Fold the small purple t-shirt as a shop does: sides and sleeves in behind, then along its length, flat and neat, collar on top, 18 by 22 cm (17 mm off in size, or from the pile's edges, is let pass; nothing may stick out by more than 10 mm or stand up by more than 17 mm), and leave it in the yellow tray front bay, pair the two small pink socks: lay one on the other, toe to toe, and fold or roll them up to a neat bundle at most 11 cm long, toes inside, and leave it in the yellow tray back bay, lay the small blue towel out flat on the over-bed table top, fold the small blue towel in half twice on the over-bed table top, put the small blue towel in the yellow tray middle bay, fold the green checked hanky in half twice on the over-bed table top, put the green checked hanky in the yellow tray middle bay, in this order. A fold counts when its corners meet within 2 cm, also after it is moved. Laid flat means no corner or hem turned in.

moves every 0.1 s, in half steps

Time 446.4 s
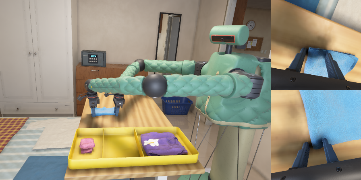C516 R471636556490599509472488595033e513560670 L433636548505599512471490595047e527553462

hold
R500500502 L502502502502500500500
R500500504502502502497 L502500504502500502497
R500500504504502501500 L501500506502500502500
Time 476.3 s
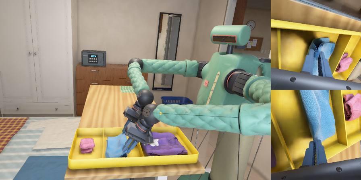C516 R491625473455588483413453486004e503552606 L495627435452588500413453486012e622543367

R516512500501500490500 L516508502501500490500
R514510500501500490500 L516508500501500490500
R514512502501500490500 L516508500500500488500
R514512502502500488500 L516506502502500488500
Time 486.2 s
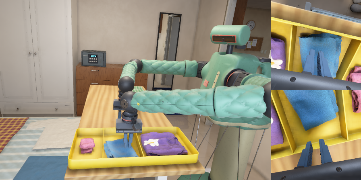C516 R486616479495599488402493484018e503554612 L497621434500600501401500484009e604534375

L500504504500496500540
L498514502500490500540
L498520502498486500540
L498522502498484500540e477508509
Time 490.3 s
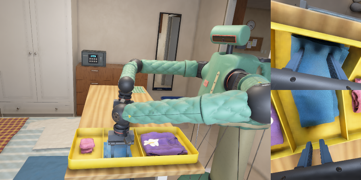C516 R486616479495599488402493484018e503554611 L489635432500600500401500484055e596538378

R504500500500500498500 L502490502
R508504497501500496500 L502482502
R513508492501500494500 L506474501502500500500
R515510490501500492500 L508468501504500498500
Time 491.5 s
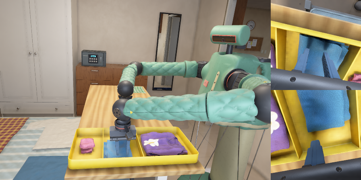C516 R491621475504599490401502484000e503558607 L492628431505600505401505484022e600537376

R530516480502500488500 L536486499505500491467e506500497
R532516482502500488500 L542490501505500491500e511500495
R531516486500500488500 L544494500505498491500
R531518488500500488500 L548502500505500489500
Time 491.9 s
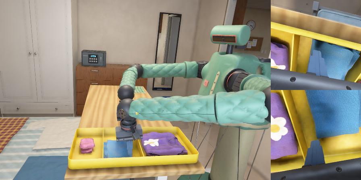C516 R498625471513599491402512484000e504563602 L501627431511599509402512484000e605537374

R529520488501500490500 L544506500503500490500
R521518491501500492500 L534512502501500494500
R514520496 L523516503500500496500
R510522499500500498500 L514520502500500496500
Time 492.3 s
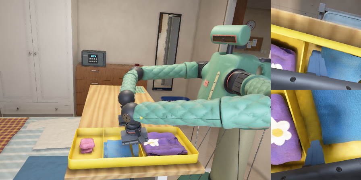C516 R501630469518598492403517485000e504567599 L508631431515598510403517485000e608539372

R506522501 L506520501e483506506
R502518502 L502518502
R502512502 L502512502
R502506502 L502508502
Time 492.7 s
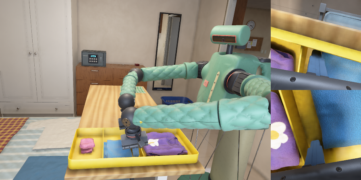C516 R502634469519598492403517484000e505570599 L508635431516598510403518485000e607540373

R502502502 L500502502
R502500502
hold
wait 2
R500498502
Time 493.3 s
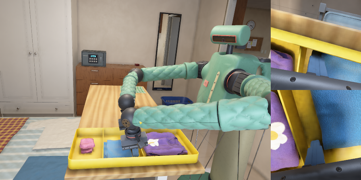C516 R502635469519598492403517484000e505570599 L508635431516598510403518485000e607540373

hold
R496496502 L498496502
R494496501 L496496500
R492496499 L496498500
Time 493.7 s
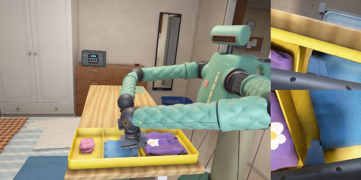C516 R501635469519598492403517484000e505570599 L507635431516598510403518485000e607540373

R490498499 L494498501
R488496501 L494496501
R488496501 L494496501
R492496501 L494496501
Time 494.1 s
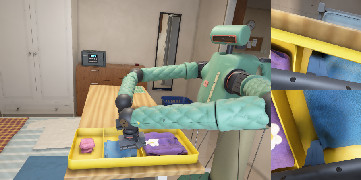C516 R498635468519598492403517484000e505570598 L506635431516598510403518485000e605540373

R494498501
R496498500 L498496502
R498496500 L500496502
hold
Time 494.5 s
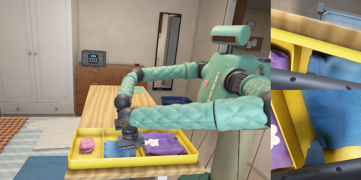C516 R497635468519598492403517484000e505570597 L505635430516598510403518485000e605540374

hold
hold
R509496505 L506494503
R515494506 L512494502
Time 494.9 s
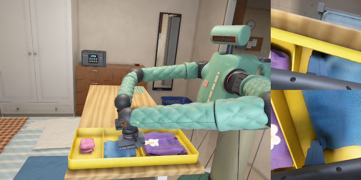C516 R497635468519598492403517484000e505570598 L505635431516598510403518485000e605540374

R519490506 L515488504
R519482506 L513482504
R513470508500500502500e500486496 L507474505500500502500
R506460513500500504500e498478500 L502468504499500504500
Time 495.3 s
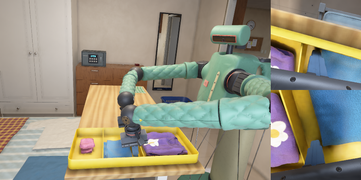C516 R500631469517598492403516485000e504568599 L507631431515598510403516484000e608540373

R499448522499500506500e496472513 L495464505497500506500
R494442533499500508500 L485468506495500509500e485486508
R492438545499500508500 L475474507495500509500
R492444549499500508500 L469478510495502507500
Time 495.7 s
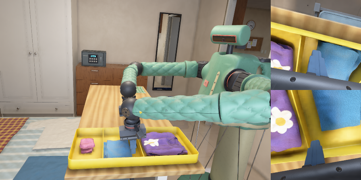C516 R499619477512599492402510485000e503559606 L503626432509599507402510484000e607536373

R492468535 L481490506497502504500
R498486512 L492494503498500502500
R504498500500500500500
hold
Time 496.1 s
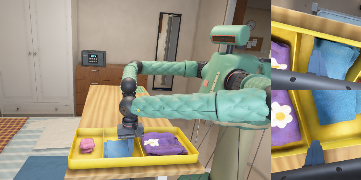C516 R498617479510599491402509485000e503557610 L501625432508600505402509484000e606536374

L500496504498500500540
R501494506 L489496507497500504540
R501492508 L475498509495500507540
R500488512498500502500 L467502508497500506540
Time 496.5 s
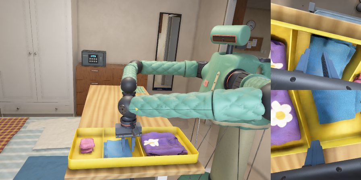C516 R498616480510599491402509485000e503556611 L497625433505600503401505484040e603535375

R500486514 L465508510499500506527
R499482520499500504500 L467512510497500504500
R497478525 L473514509495500505500
R497476527500500504500 L479516507497500504500e466506516
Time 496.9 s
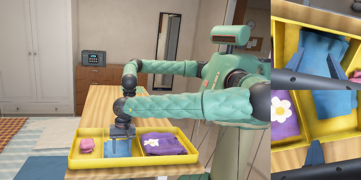C516 R497612484507599490401506484000e502554616 L490629435502600501401502484056e597536378

R499478526500500504500 L486516504499500504500e471508514
R499478526499500504500 L492516503e475512511
R499478526499500504500 L498516502e481512508
R497478527499500504500 L500512502
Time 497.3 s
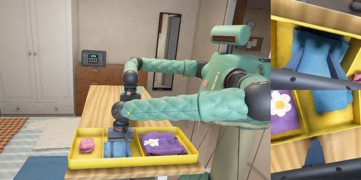C516 R497608490504599490401502484000e503551621 L488633435500600500401500484056e595537379

R497478525500500504500 L502508502
R499480522 L502504502
R500484518500500502500 L502502502
R500490512 L502500502
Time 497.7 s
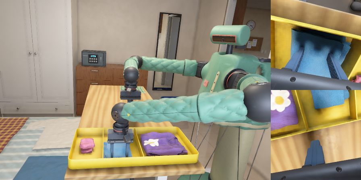C516 R496605494502599490401500484000e503549625 L488635435500600500401500484056e595538379

R501492508
L502498502
hold
hold
L502498504
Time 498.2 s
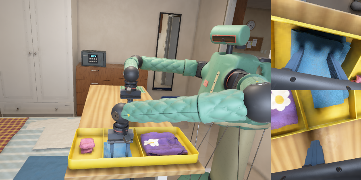C516 R496604494502599490401501484000e503549626 L488635435500600500401500484056e595538379

L503498506
L505498509
L506498513
L508498519
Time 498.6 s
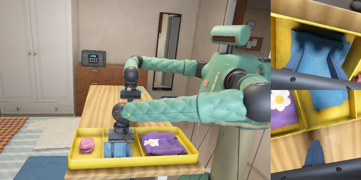C516 R496604494502599490401501484000e503549626 L489635437500600500401500484056e594538379

L509498523
L511498523
L511498523
L511498523
